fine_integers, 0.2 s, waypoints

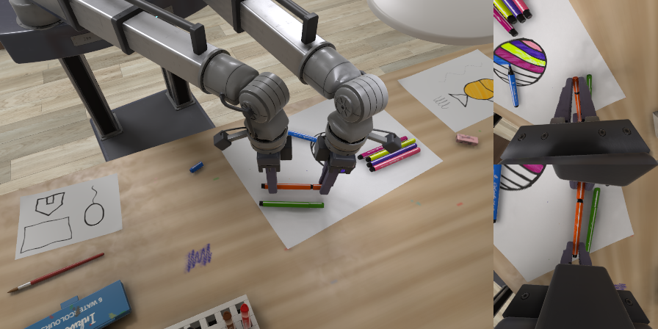R 735 103 37, 5 6 -100, 85 -53 1, 11. L 792 193 37, -4 -7 -100, 85 -53 0, 12. Camera 1062 -119 641, -53 27 -80, 49 87 -3
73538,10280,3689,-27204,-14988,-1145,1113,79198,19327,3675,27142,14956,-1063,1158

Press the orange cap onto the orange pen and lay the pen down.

73694,10511,3766,-27175,-14985,-1135,3,78801,18739,3744,27069,14938,-1225,0
